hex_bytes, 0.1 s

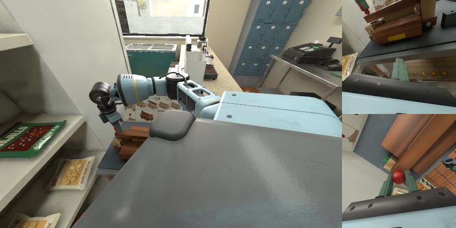R -276 445 394, 0 100 0, 72 0 -70, 32. L -160 571 162, -13 37 92, 86 50 -8, 0. Base. Head -62 41. Camera 1421, 0 66 75, 100 0 0

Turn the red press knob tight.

800800800800802875FFF800800800800800800FFF800800800800800
